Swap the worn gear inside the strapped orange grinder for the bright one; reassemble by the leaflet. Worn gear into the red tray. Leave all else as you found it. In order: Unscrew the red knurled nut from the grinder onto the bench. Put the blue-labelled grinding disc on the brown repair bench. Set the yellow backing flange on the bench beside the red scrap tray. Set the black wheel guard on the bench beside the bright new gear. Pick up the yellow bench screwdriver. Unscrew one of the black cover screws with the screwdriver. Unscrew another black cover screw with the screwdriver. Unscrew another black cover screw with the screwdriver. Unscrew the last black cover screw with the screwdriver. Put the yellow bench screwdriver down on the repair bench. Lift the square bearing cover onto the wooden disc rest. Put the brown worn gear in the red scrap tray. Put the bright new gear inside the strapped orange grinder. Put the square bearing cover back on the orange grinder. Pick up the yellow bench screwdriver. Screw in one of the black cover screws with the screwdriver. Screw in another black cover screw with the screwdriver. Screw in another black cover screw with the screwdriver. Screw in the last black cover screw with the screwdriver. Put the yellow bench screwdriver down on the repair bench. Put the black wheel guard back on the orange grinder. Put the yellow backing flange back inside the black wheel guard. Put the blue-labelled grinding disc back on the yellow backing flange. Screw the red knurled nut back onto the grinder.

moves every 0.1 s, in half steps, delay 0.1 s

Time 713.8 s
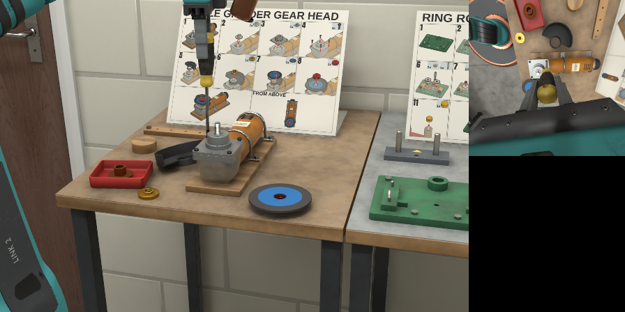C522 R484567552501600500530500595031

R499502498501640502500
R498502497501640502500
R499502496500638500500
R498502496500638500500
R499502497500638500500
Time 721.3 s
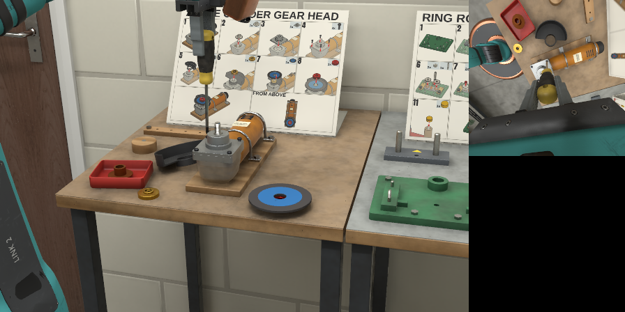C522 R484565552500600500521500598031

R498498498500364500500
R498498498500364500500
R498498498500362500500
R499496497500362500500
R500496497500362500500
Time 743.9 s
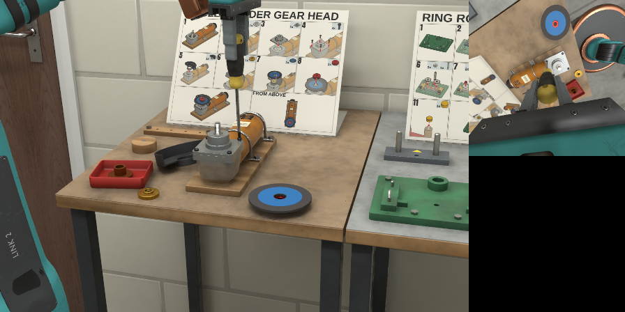C522 R499567547500600500434500425031

R499502498500640500500
R500502497500638500500
R499502497500638500500
R498502498500638500500
R498502498500640500500
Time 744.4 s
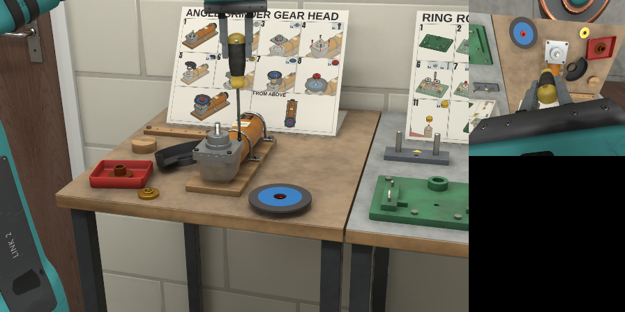C522 R500567547500600500402500520031

R500502498500638500500
R499502498500638500500
R499502498498638501500
R499502499499640501500
R499502497500640500500
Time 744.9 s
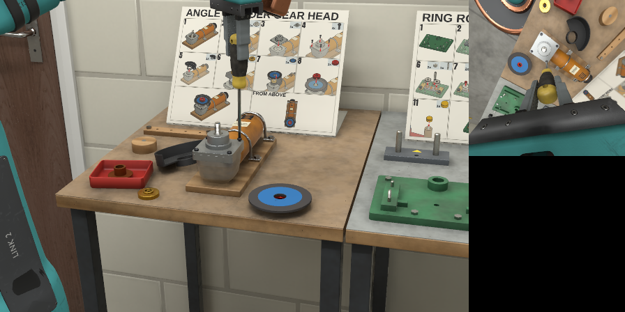C522 R500567547500600500468500595031

R499502497500638500500
R498502498500638500500
R500502498500638500500
R499502498501640502500
R499502498501640502500
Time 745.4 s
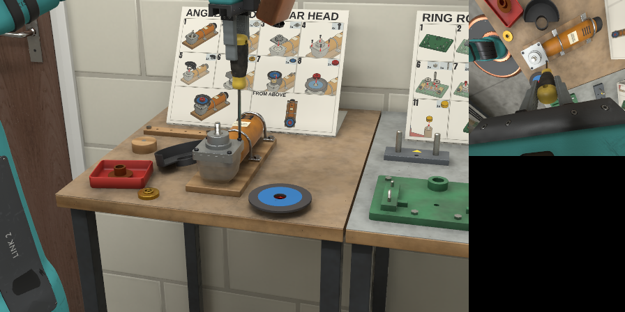C522 R500567547500600500566500575031

R499502498500638500500
R498502499500638500500
R499502497500638500500
R498502498500638500500
R498502498500622500500
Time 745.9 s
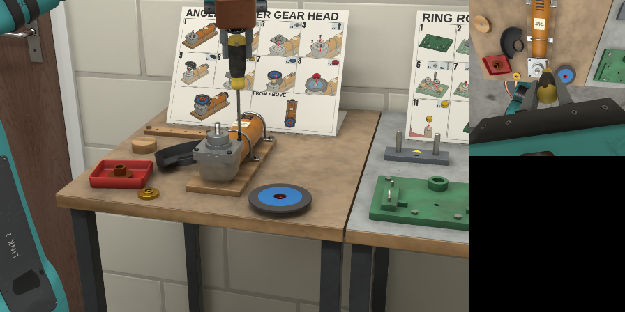C522 R500567547500600500598500481031

R500502498500580500500
hold
hold
hold
hold
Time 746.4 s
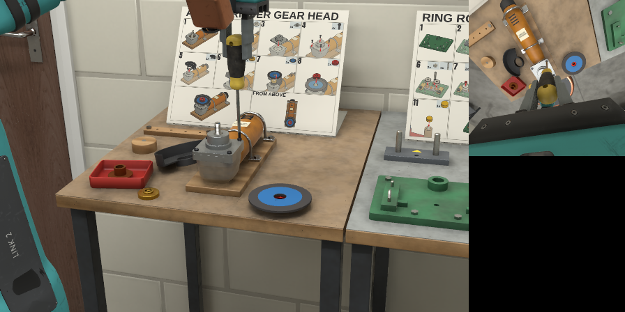C522 R500567547500600499586500449031

R499494498500484500500
R499486498500464500500
R499486498500428500500
R498488496502394499500
R499494498502372499500
R500496498500366500500
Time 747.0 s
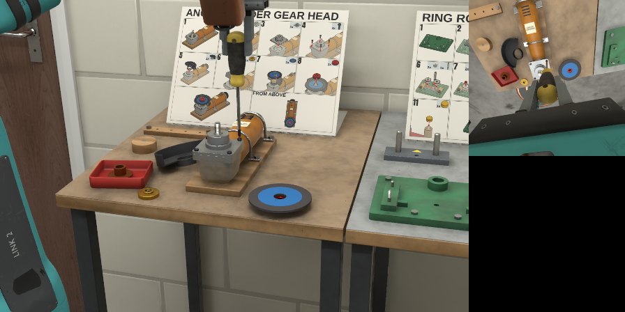C522 R500565547500600500600500494031

R500498498500364500500
R498498500500364500500
R498498499500362500500
R498496499501362498500
R499496498502362499500
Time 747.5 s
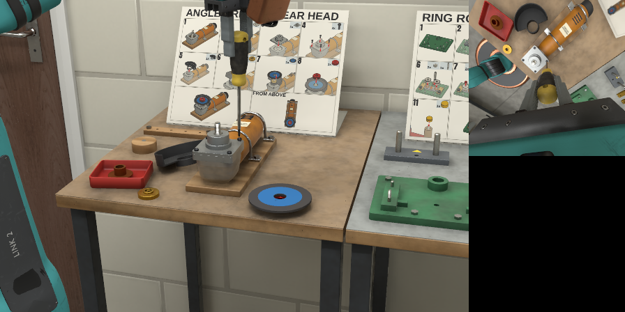C522 R500565547500600499556501583031

R496496497502364499500
R498498499500364500500
R498498498500362500500
R498498498500362500500
R497498497500362500500
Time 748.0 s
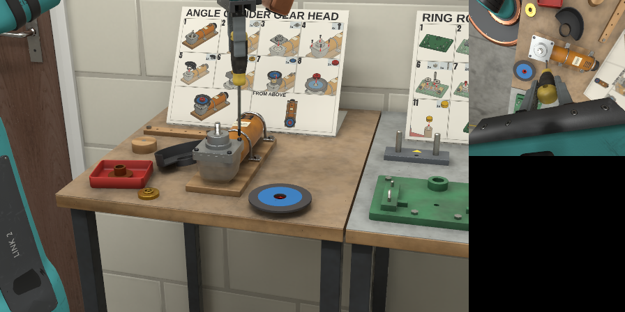C522 R500565547500600500456500590031

R498498496500364500500
R497498497501364501500
R499496498501364502500
R498496496501362502500
R497496496500362500500
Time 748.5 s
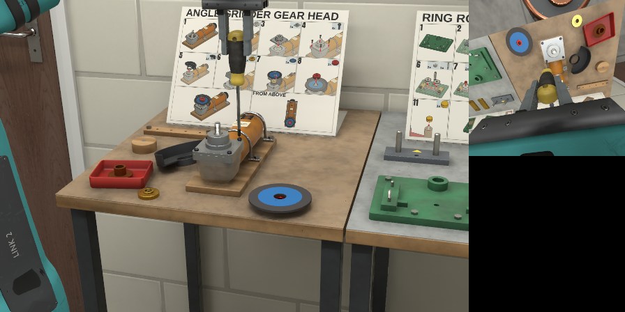C522 R500565547500600500400500508031

R498498496500362500500
R499498498500364500500
R499500497500372500500
R500506497500410500500
R499512498500460500500
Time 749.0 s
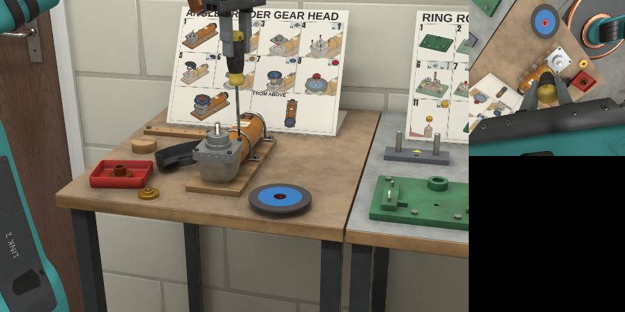C522 R499565547500600500440500420031

R499510498500530500500
R499504498500586500500
R499502498500622500500
R499502499500636500500
R498502499500638500500
